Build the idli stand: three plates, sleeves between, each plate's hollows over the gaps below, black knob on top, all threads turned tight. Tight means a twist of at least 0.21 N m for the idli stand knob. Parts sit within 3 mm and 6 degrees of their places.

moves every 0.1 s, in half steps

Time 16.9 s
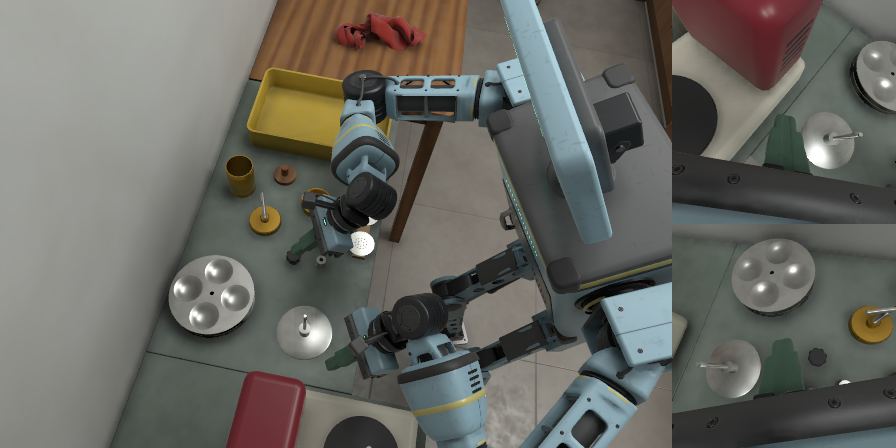C561 R495740369438577482472500596000e528716454 L511740314438577482472500596000e574713253

hold
hold
L499500498
R499500498 L499500498
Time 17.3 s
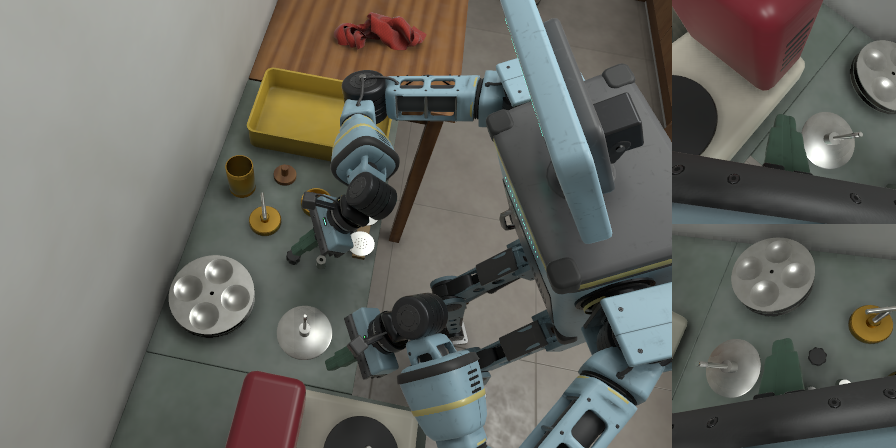C561 R495741369439577482472500596000e528716454 L511740314439577482472500596000e574713254

hold
hold
hold
R475506508 L491458504
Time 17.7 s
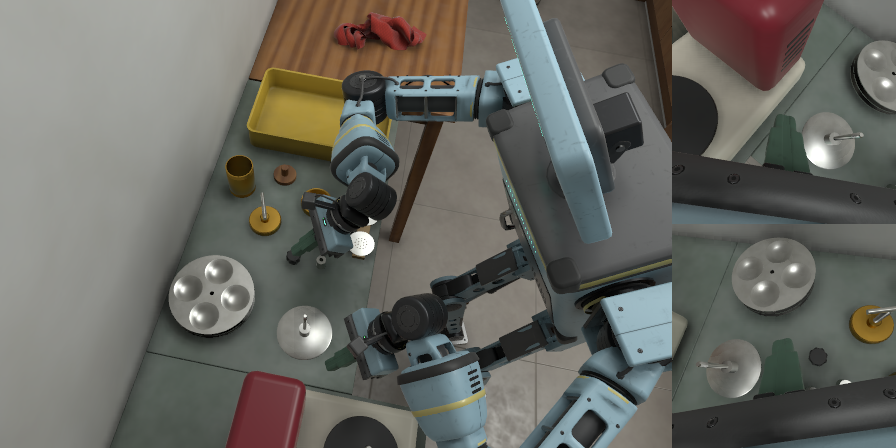C561 R494741369439577482472500596000e528716454 L510740313439577482472500596000e574713253

R450514514 L479418507e475454513
R438516517 L470402510
R440516516 L462414513502500499500
R440516516 L446452516
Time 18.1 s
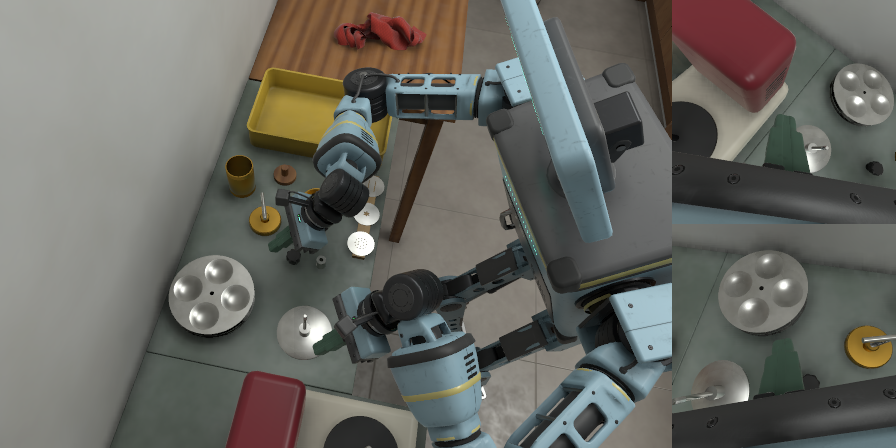C561 R481744372439577482472500596000e529716457 L503721316439577483472500596000e568703258

R440514516 L430496520
R440514516e499494503 L423532523
R440514516e498492501 L421552524
R440514516 L420558522
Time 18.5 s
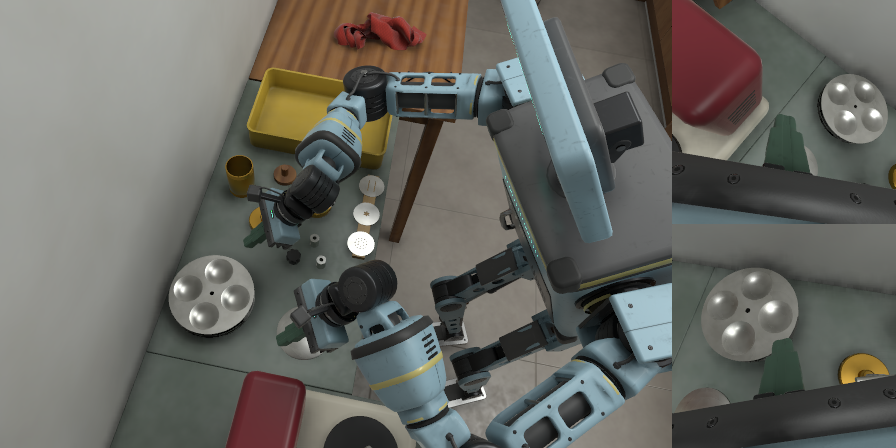C561 R468748376439577482472500596000e529716457 L486728321439578483472500596000e561704267

R442514516 L419560523
R442514516 L419562525
R440514516 L423566523
R440514516 L427568522
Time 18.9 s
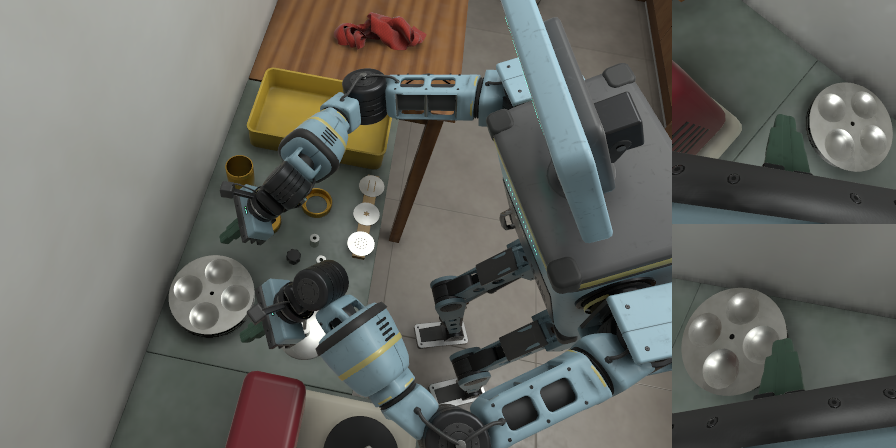C561 R454751379439577482472500596000e529716455 L469741326439577483472500596000e556709278

R442514516 L431574522
R441514514 L431574522
R443512515 L437570520
R465508510 L460546512
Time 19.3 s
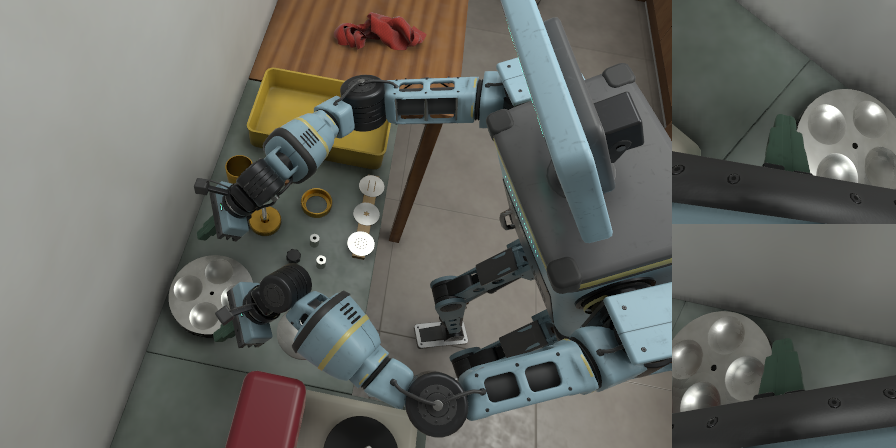C561 R442755382439577482472500596000e527715450 L455756331439577483472500596000e551714293

hold
hold
hold
hold
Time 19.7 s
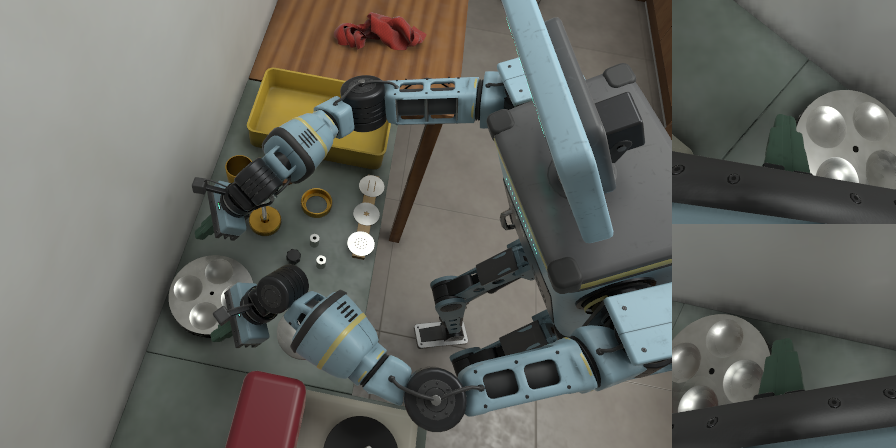C561 R442755382439577482472500596000e527715450 L455756331439577483472500596000e551715295

hold
R498500501 L498502501
L499502503
hold
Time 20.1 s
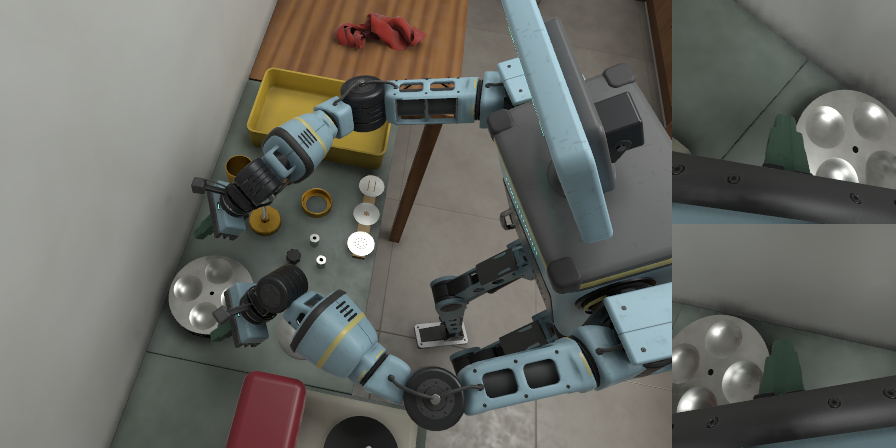C561 R442755382439577482472500596000e527715449 L455757331439577483472500596000e551715295

R500500500
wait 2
R500526494 L500524500
R501552487 L498548501498500501500
R502562484502500499500 L498556505
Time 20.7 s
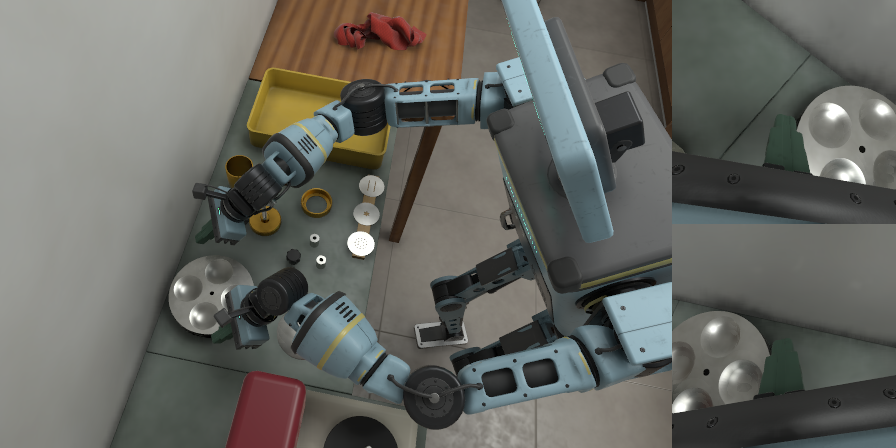C561 R442760381439577482472500596000e528718448 L455762331439577482472500596000e551717296

R500548489 L497542508
R504530490 L498524510
R504510488 L497506514
R505500485 L496500517
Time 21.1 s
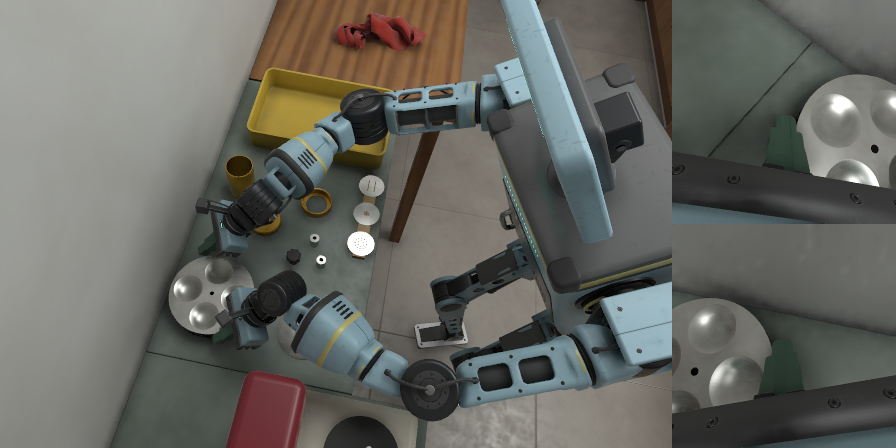C561 R442767378439577483472500596000e528721445 L454768334438577482473500596000e551719299

R505500485 L496500512
L498500510
hold
L498500510502502499500
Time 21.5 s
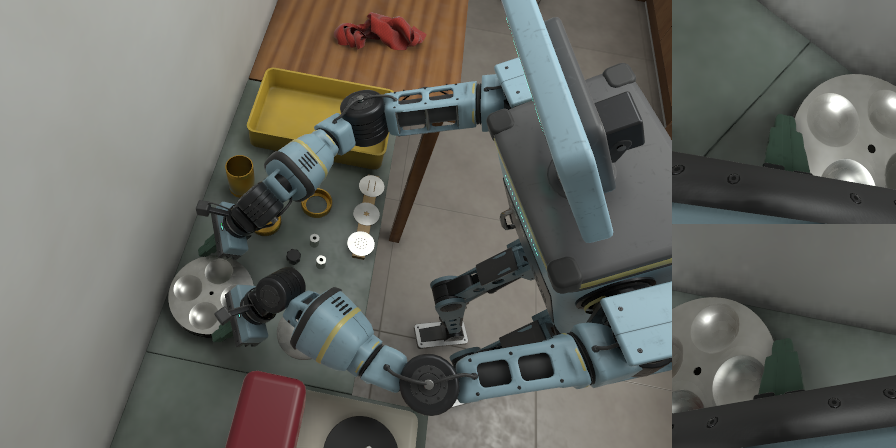C561 R443767378438577484473499596000e528721444 L454768334439577481472501596000e551719301

hold
hold
L500500511
R504496488 L500496511
R510478487 L506478508
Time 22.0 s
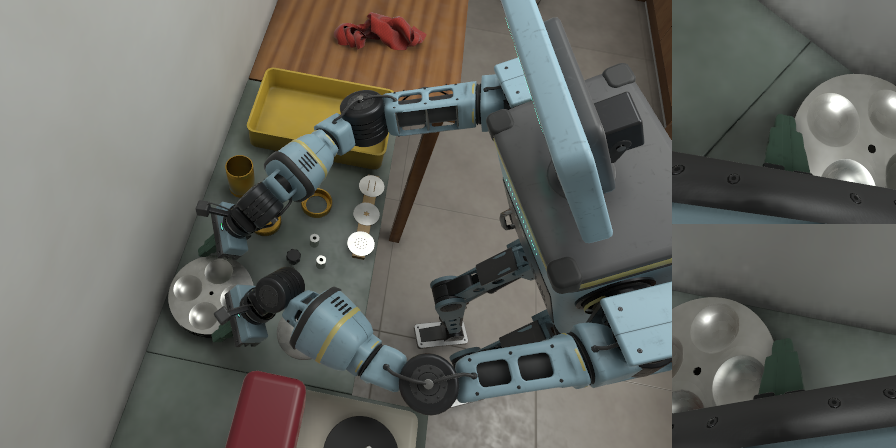C561 R443767378439577484473498596000e528721444 L454768334439577481472501596000e551719301

R519458483 L513458505
R540442477 L536442498
R562438468 L559438491
R575436462 L570434486e517478421
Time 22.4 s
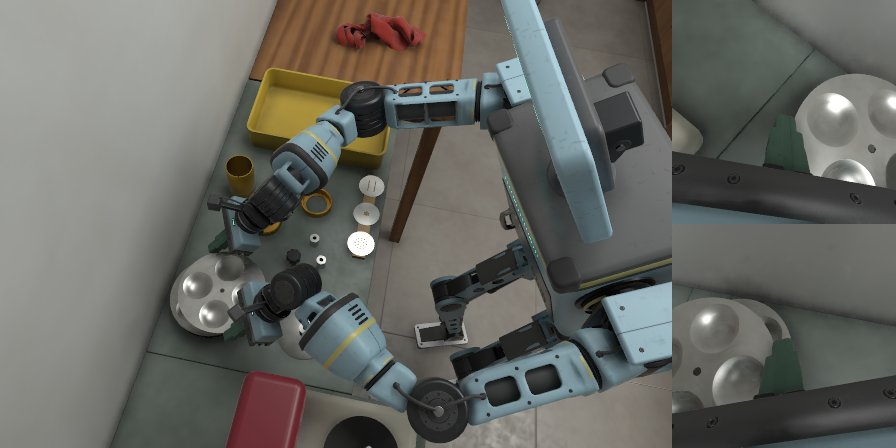C561 R452755375438577484473498596000e528718448 L463756331439577481471501596000e553716291

R579436461e495478515 L574434485
R580440463e495476509 L576440486
R583446461 L578448485
R591464458 L584466483
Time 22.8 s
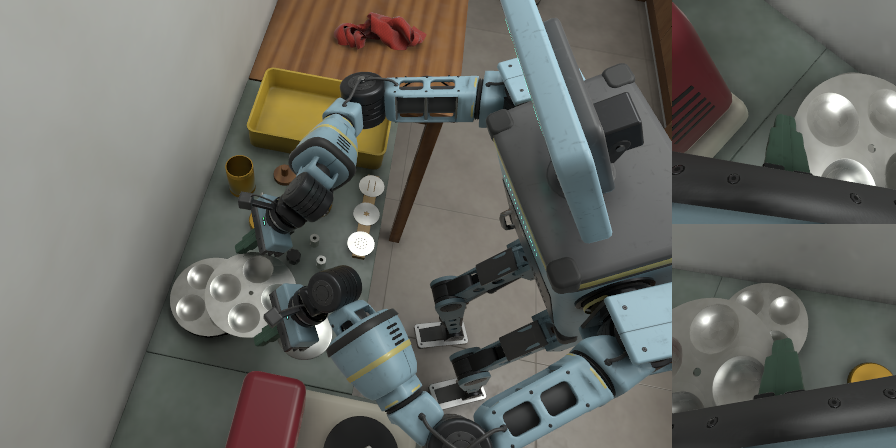C561 R468743369438577485474498596000e527713450 L479744325439577481471501596000e558712275

R596482456 L589482480
R599496457 L594498481
R597504457 L592504481
R582512462 L574512486
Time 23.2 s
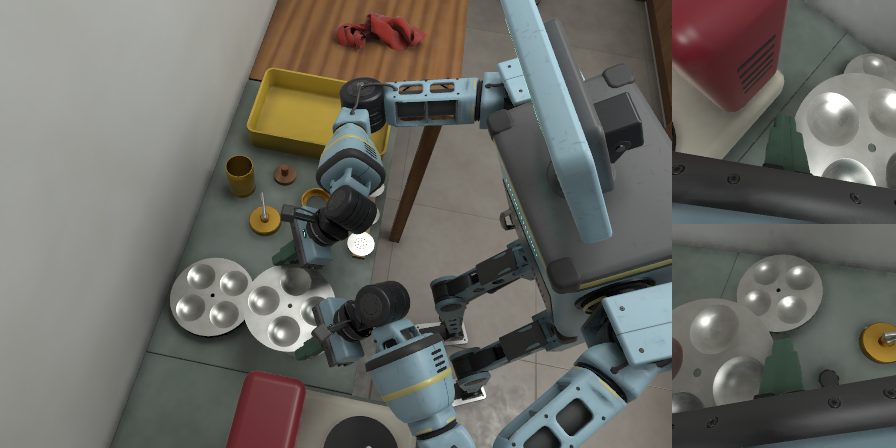C561 R487742363438577485474498596000e527715448 L499744318439577481471502596000e566714262

R559518469 L552516494
R533522480 L527524502
R515524485 L508526508
R508518488 L500516511
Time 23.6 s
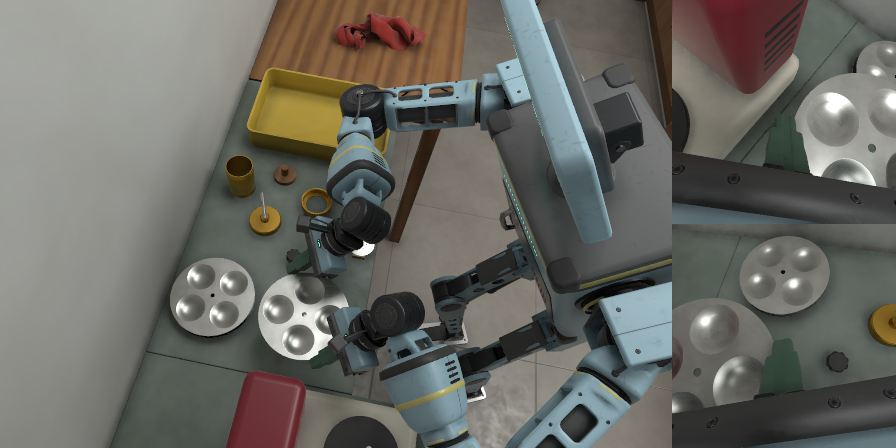C561 R492747361438577485474498596000e528718446 L504749316439577481471502596000e571717258

R506506489
hold
hold
R507500491 L501500513
R510502492 L502502514
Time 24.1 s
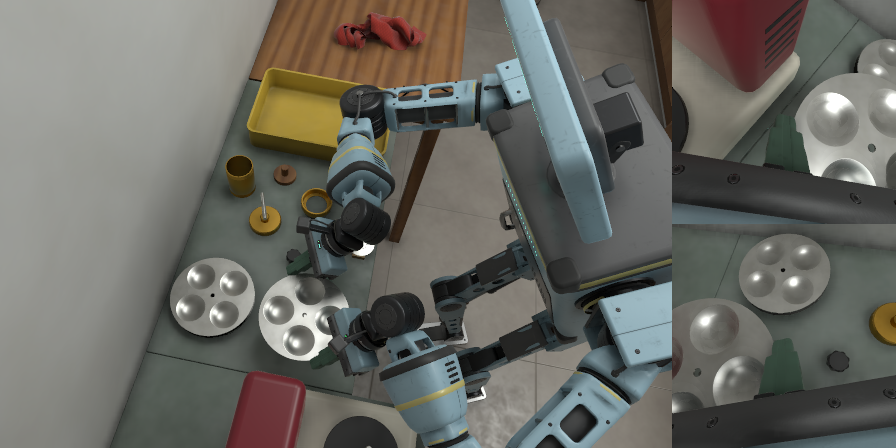C561 R493748361438577485474498596000e528719446 L504750316439577481471502596000e571717258

R509504490 L501504513
R506506489 L501506513
R506508489 L500506511
R506508489 L498506512
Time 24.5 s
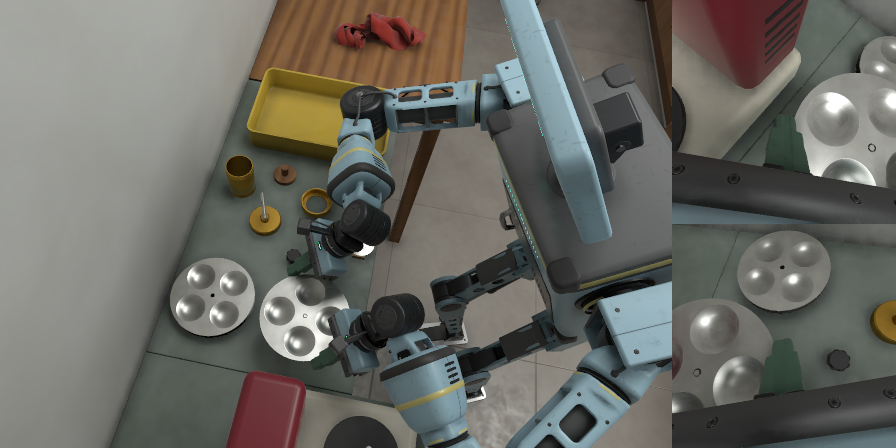C561 R493750361438577485474498596000e528720446 L504751316439577481471502596000e571718258

hold
hold
hold
R507520491 L501520513
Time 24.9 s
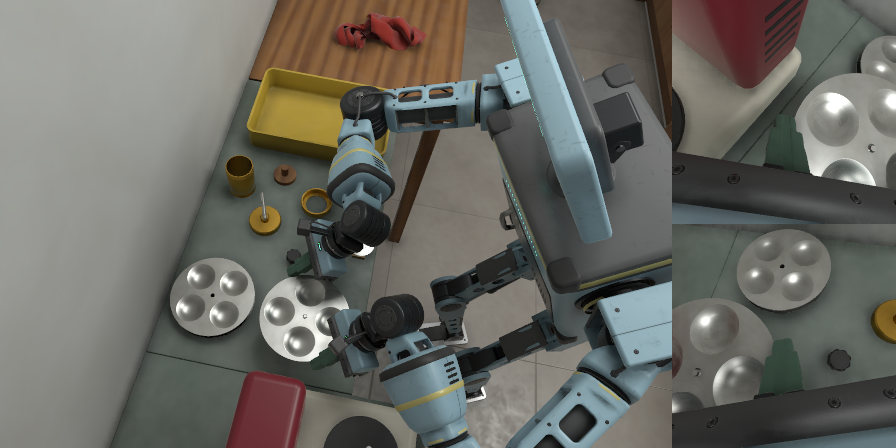C561 R493750361438577485474498596000e528720446 L504752316439577480471502596000e572718258

R507540491 L498540512e505514502
R506550489 L498550512e505518502
R506548489 L498548512
R506550489 L500548511
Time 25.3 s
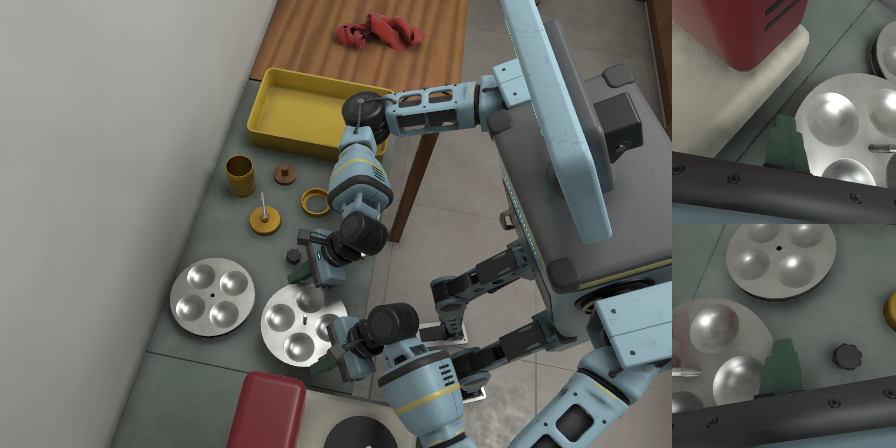C561 R493761361438577485474498597000e530725447 L504763317440577481471502596000e573722258

R504544490e506516500 L498542512
R507534491 L500534511
R505518491 L500520511
R504508498 L502506504
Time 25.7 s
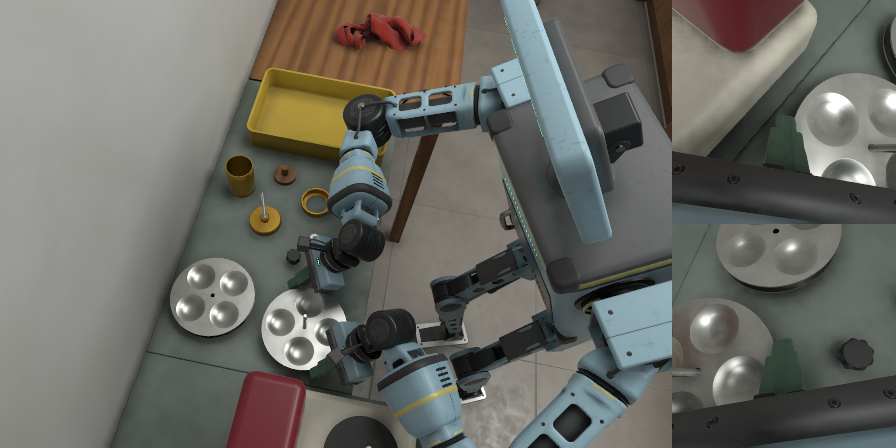C561 R493767361439577484474499596000e531728447 L504769317439577481472501596000e574726259

R500502506498498501500 L504500494
R498500516 L506498484
R496500521 L509500479
R495500515 L505500487
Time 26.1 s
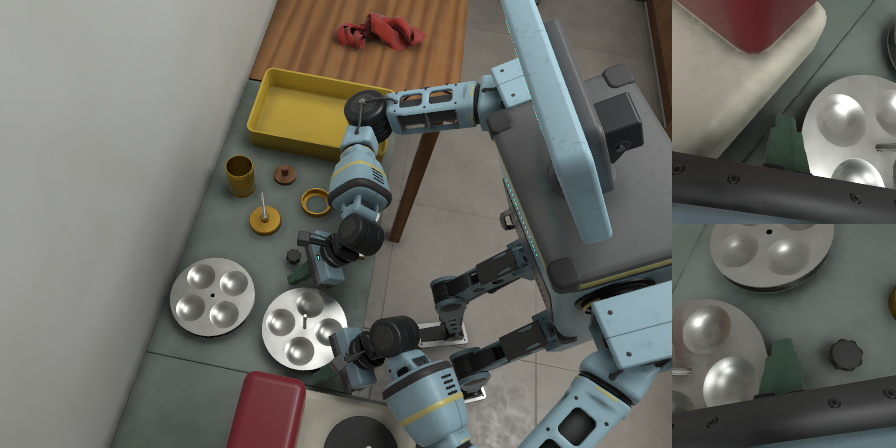C561 R493768364438577483473499596000e532728451 L506769314439577482472500596000e577725256

hold
L499500498
hold
hold
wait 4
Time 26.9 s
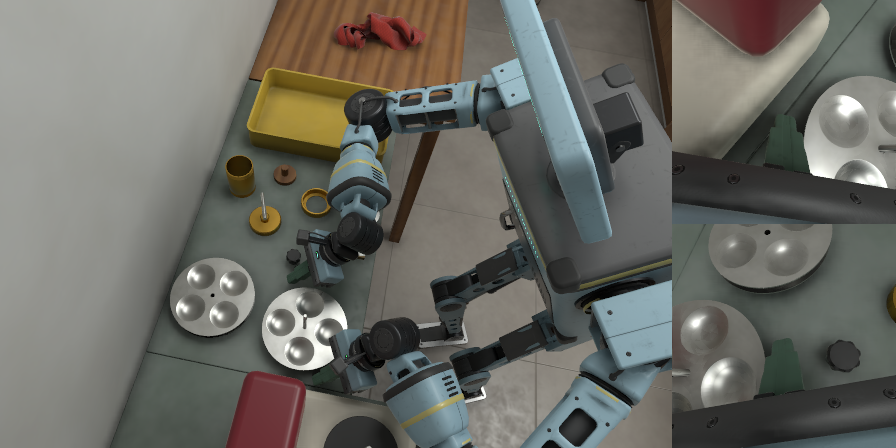C561 R492768364438577483473499596000e532728451 L505769313439577482472500596000e577725256

R494470502 L503460512498504501500
R483444505 L507424527499512503500e484464498
R458450513 L511414554501522502500
R434472523499500498500 L514426574501532502500
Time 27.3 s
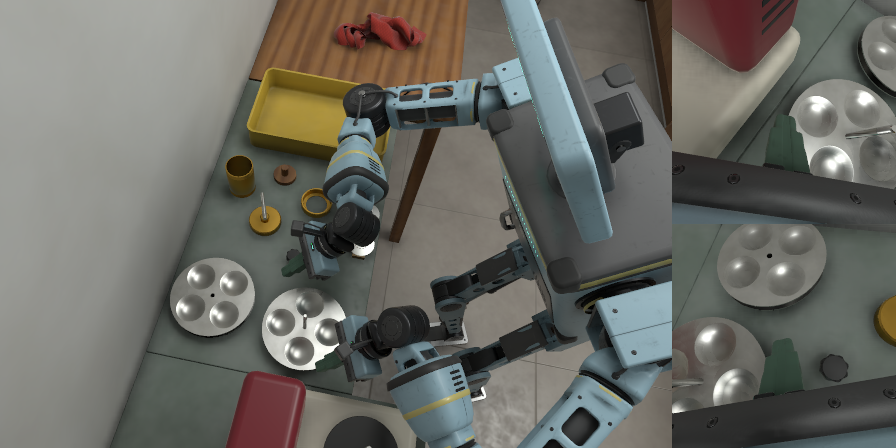C561 R488759366438577483473499596000e530723452 L507756319436576488481500598000e574719256

R423482528 L514442592499540503500
R418480527498498501500 L517460599500542504537
R418482527 L520492606500544504500e472502531
R418482527 L522520610502546504500e477512533
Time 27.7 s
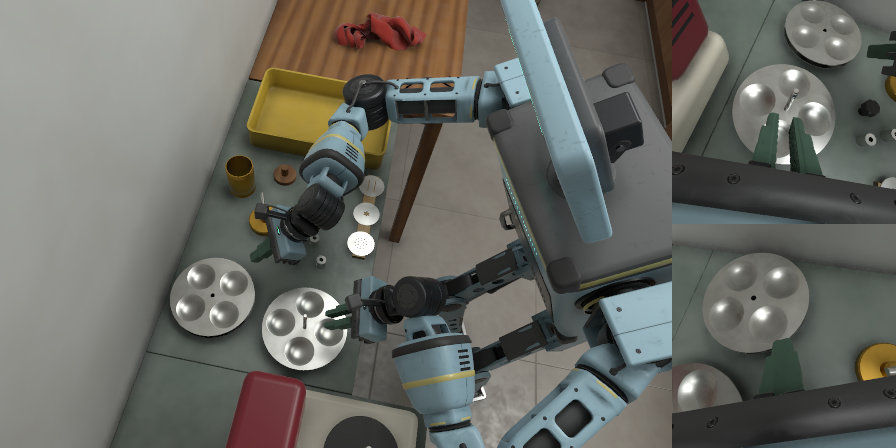C561 R470756372439577482472500596000e529719455 L511748341434574508512500599021e568717262

R418482527 L522534610502548504500e480520534
R420486527499498498500 L524536609502548506500e481524538
R425508527 L526536610502548506500e480524541
R433524526 L523530603502544504500e481520543
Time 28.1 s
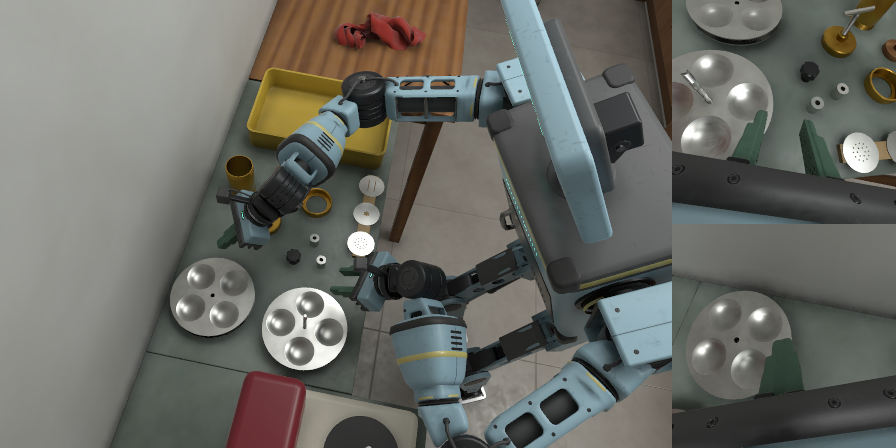C561 R453754377440577481471500596000e528716453 L517755365438572532547500588037e563722271

R461524516 L515520563501526502500e489512526
L507506521503510501500
R501502497
R502502499501500502500
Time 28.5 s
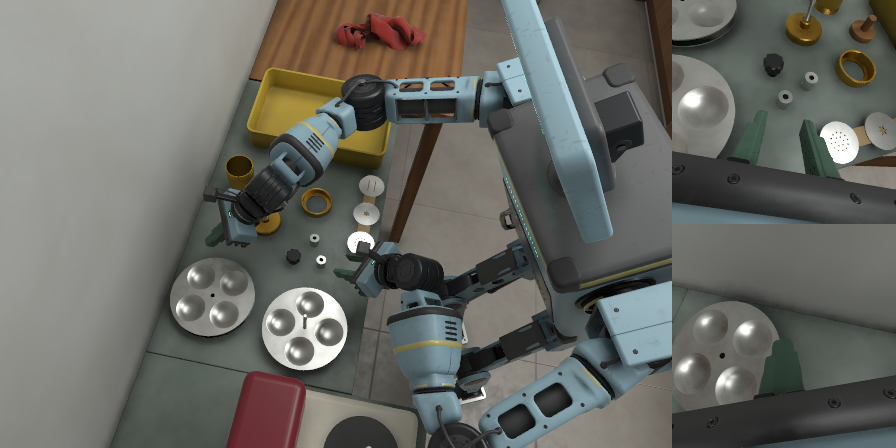C561 R448757379439577481471500596000e528716451 L519758373442571540557500582037e562723274

hold
L498500501
L494504502
L478526516
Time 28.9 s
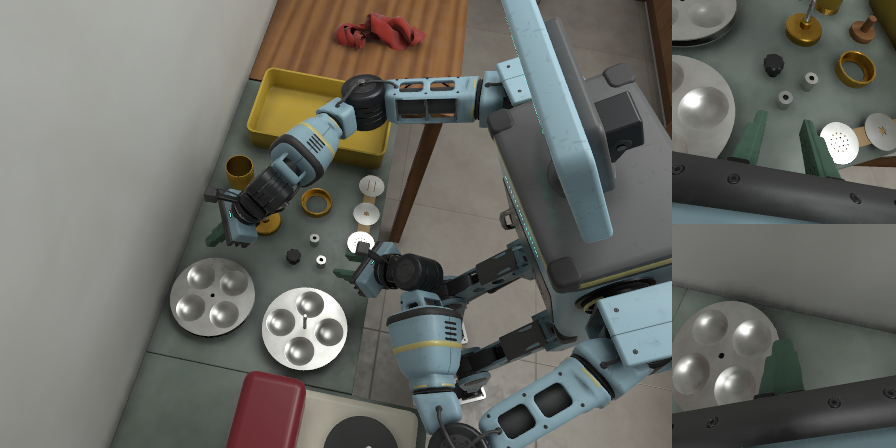C561 R448757379439577481471500596000e528716451 L518758373442571540557500582037e562724274

L460550529
L452560535499500498500
L453554533
L462544524e490514534
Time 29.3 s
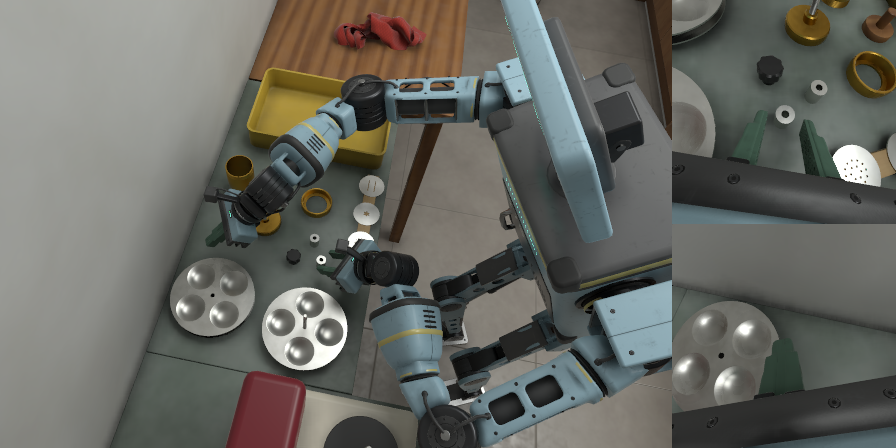C561 R448758379439577482471500596000e528716451 L510768379443572540557500582037e560729283

L475532517e493508525
L487516510
hold
hold
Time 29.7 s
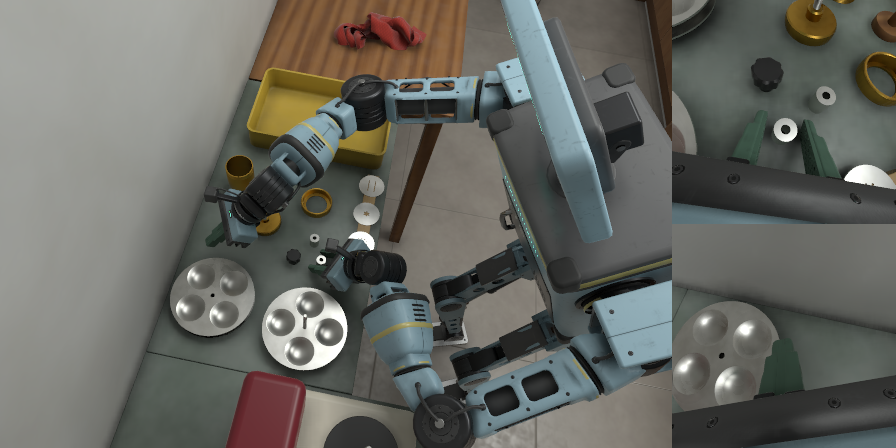C561 R448757379439577481471500596000e528717451 L505774382443571540557500582037e559730286

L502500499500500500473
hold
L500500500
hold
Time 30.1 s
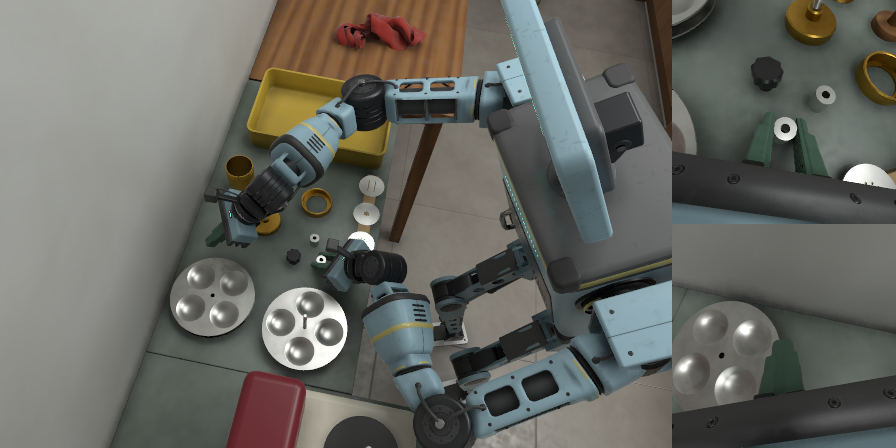C561 R448757379439577481471500596000e528717451 L506774382443571540557500582020e559730286

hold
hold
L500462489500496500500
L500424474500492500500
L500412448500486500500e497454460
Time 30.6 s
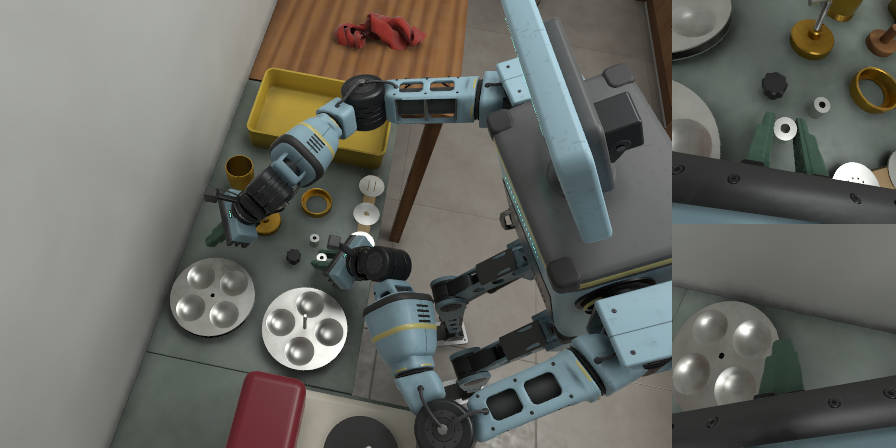C561 R448757379439577481471500596000e528717451 L506764378441571538554500584021e559727284

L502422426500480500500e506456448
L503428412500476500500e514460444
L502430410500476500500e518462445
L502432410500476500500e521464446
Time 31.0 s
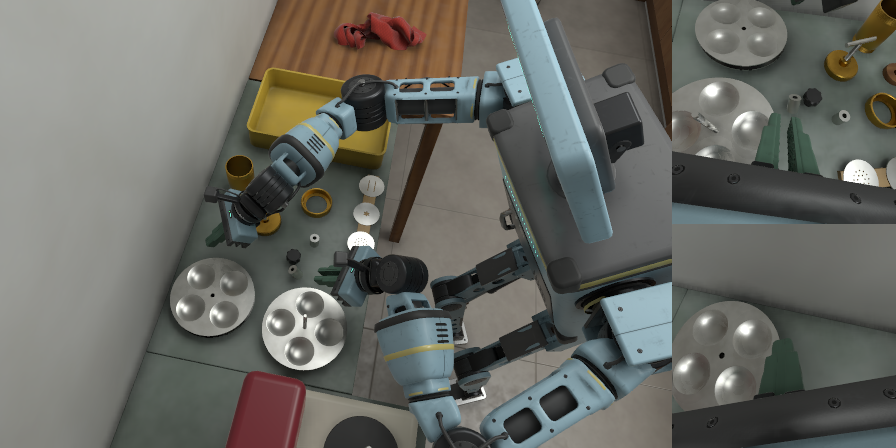C561 R448757379439577481471500596000e528717451 L506748360435571527538500592010e561718272

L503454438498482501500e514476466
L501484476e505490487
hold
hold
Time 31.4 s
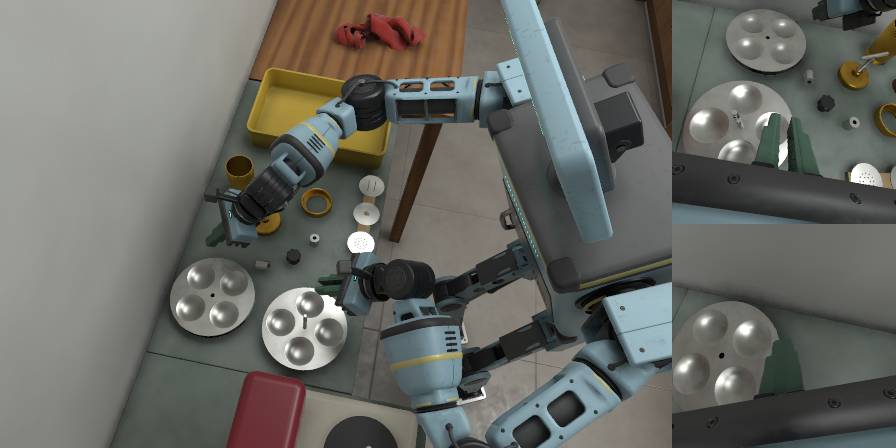C561 R448757379439577481471500596000e528717452 L506744354434571523533501594010e563715267

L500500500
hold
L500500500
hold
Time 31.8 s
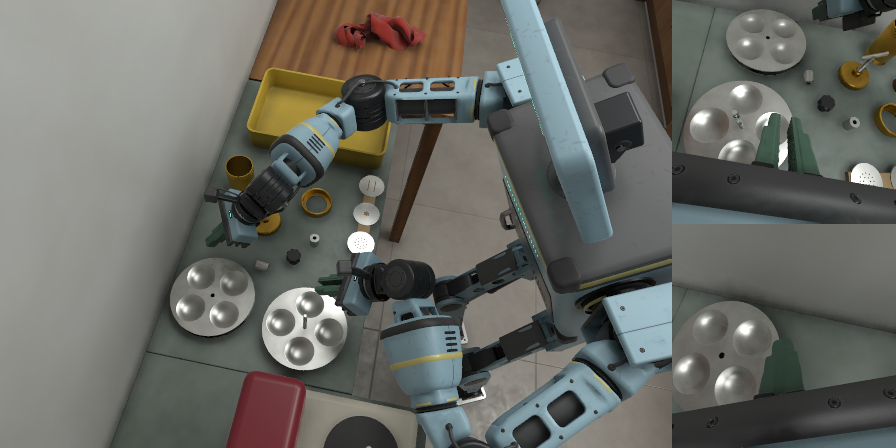C561 R448757379439577481471500596000e528717451 L506744354434571523533501594010e563715267

L499500503498502501500
L489502511479522507500
L474502522456546514500
L467504529443560519500
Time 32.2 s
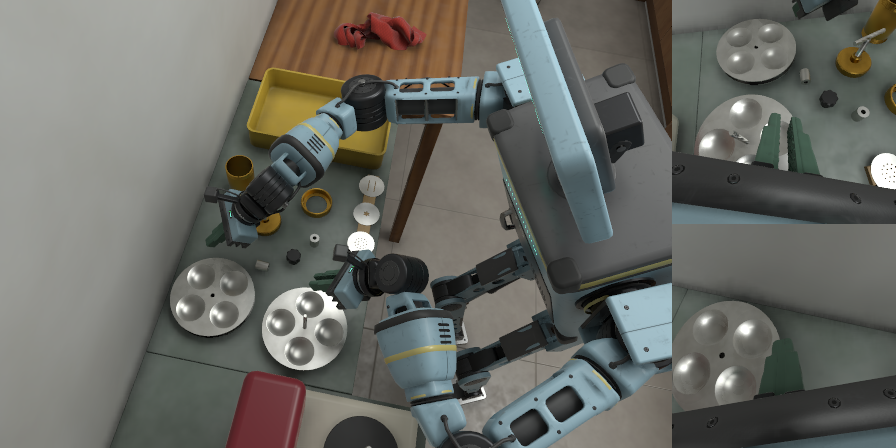C561 R448757379439577481471500596000e528717451 L502744357433571522552523582010e561711270

L467506531439562521527
L470508528437562520500e474446532
L470510526437562520500e476444532
L470512526439564519500
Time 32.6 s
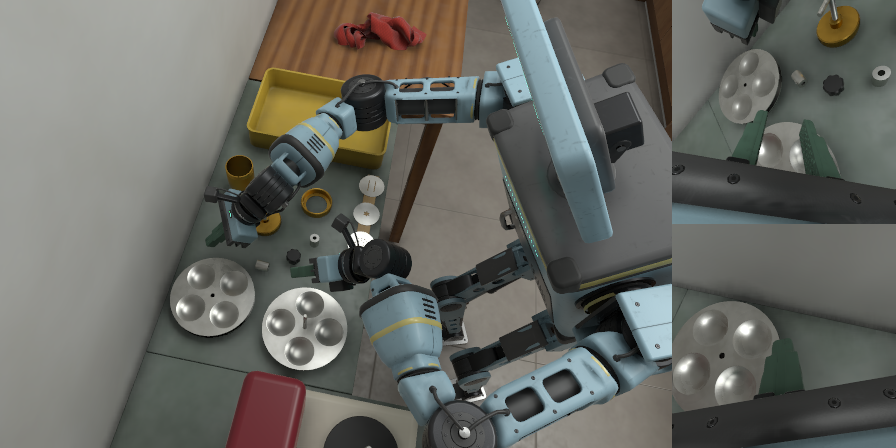C561 R448758379439577482471500596000e528717451 L495746363433571521573561530037e555700277

L471516525438564517500
L473514524438562517500
L475520523438562517500
L475522523438562517500e486462545
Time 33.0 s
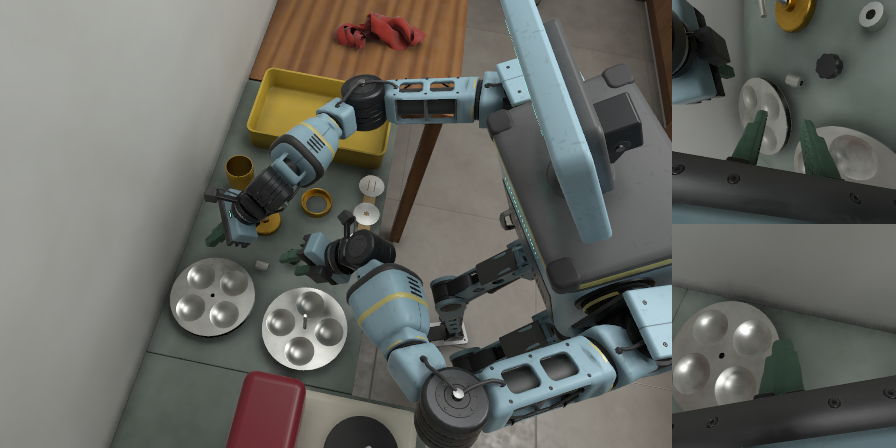C561 R448757379439577482471500596000e528717451 L489750368433571520563569465037e551692285

L475524523438562517500e488462548
L476526521438562517500e489464552
L478530520436564518500e491466556
L480532519438564517500
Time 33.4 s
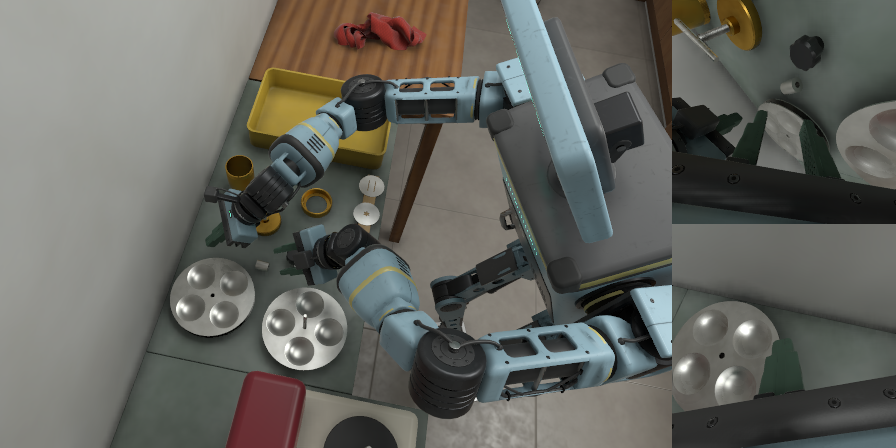C561 R448757379439577481471500596000e528716451 L484756373432571519524546415037e549684297

L480534519437562515500
L479536517437562515500
L481536517437560515500e494506552
L488526512457540511500e496514528
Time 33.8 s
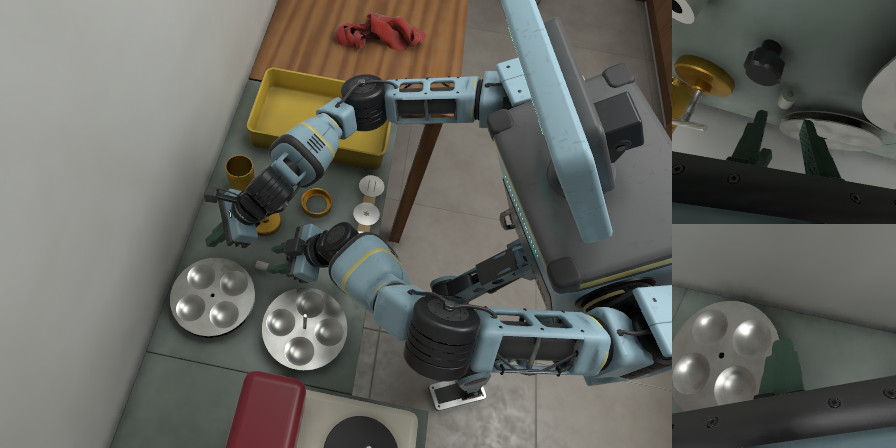C561 R448758379439577481471500596000e528717451 L480764377431571517479503402037e548682309

L495512504484516504500
hold
hold
L490518502500500500500
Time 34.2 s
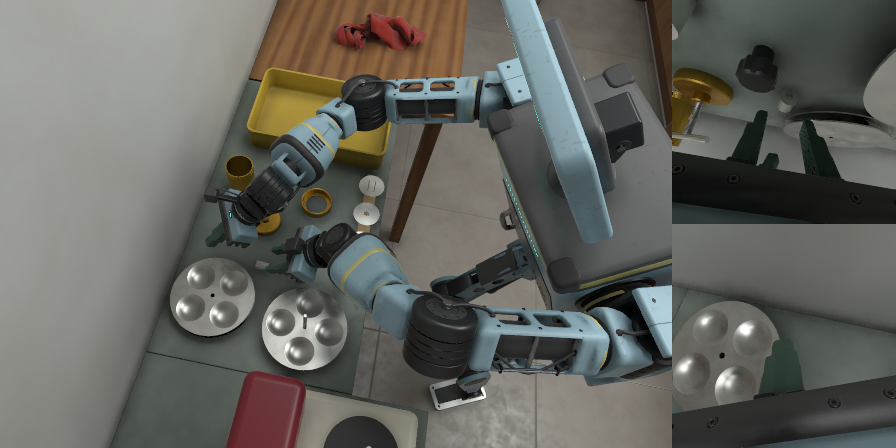C561 R448757379439577481471500596000e528717451 L479765377431570517476500403037e547683310

L479534502
L479536502499502498500e495544504
L481526501e497542497
L484522502
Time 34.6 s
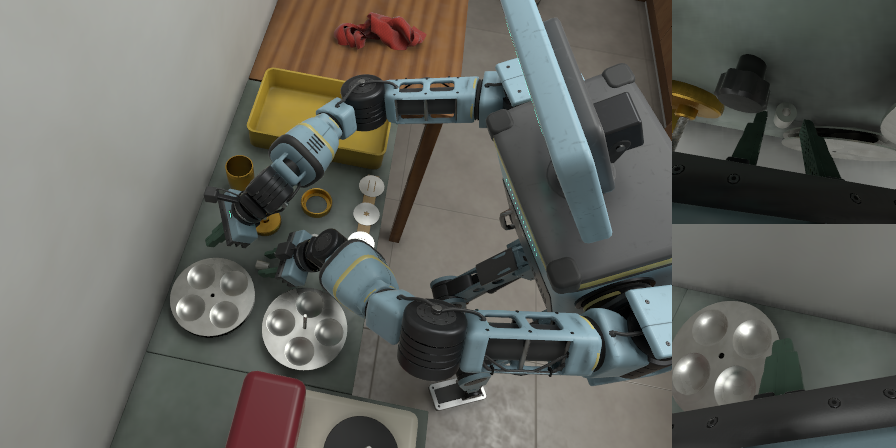C561 R448758379439577482471500596000e528717451 L475772377432571518475500403037e547691311

L488518503
L493510503
hold
hold
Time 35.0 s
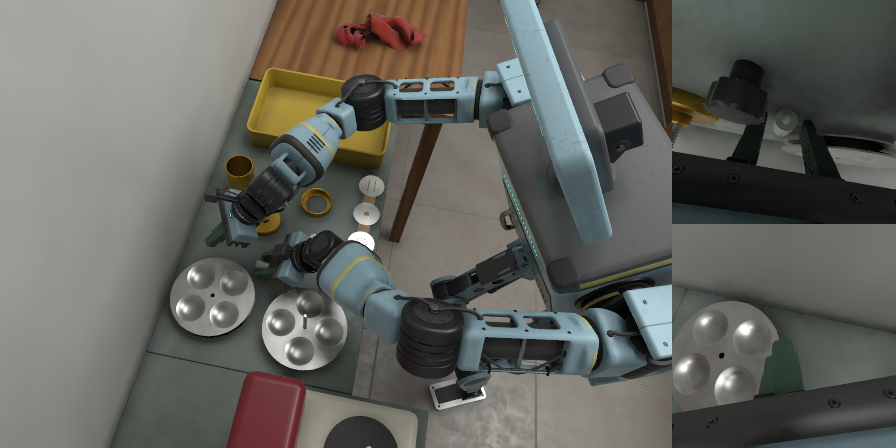C561 R448757379439577481471500596000e528717452 L474774378432571518475500403037e546694313

L501498497500500500472
hold
L500500500
hold
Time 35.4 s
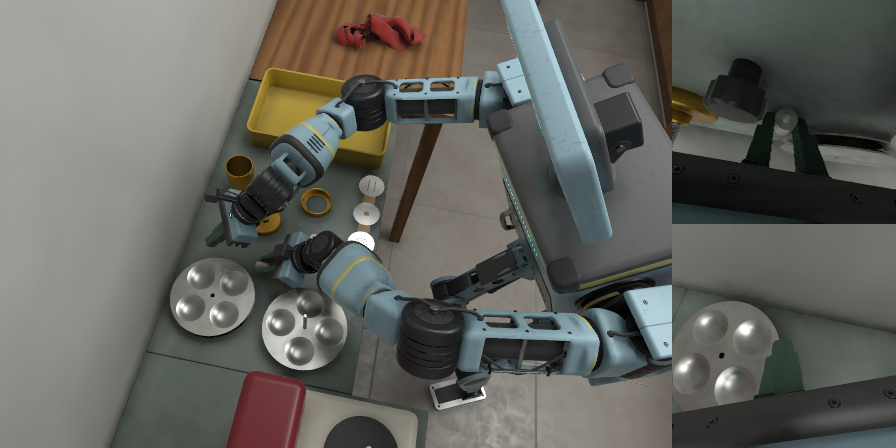C561 R448757379439577481471500596000e528717451 L474774378432571518475500403021e546694312

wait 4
L501502502
hold
hold
hold
L512472497
L523444493506496500500
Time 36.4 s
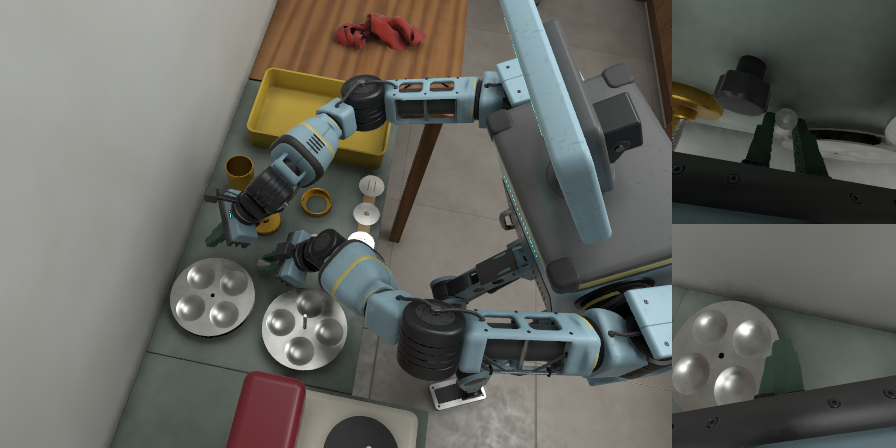C561 R448758379439577481471500596000e528717451 L475770378432571518475500403021e547692312

L529430486528472495500
L532436482551446487500
L532442478561434485500
L535450475564434487500
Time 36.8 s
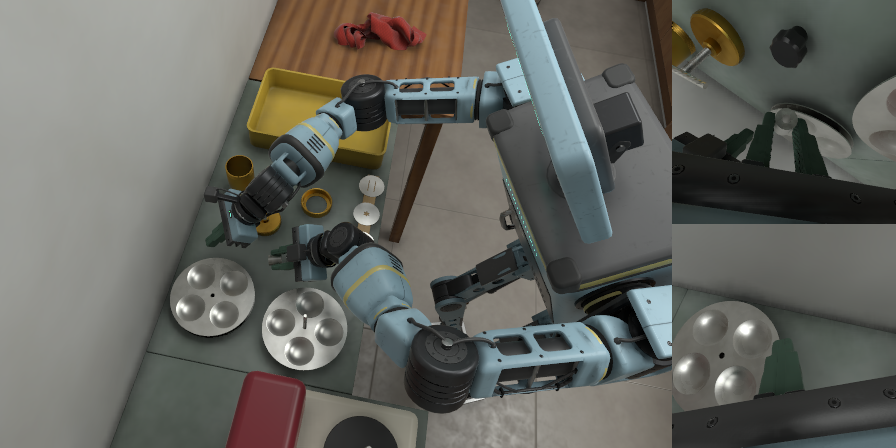C561 R448757379439577481471500596000e528717452 L483757373431571517515537408021e548688300

L538454471564434487500
L539458469563434485500
L538464467563434485500e516522446
L539470464564432487500e518526449
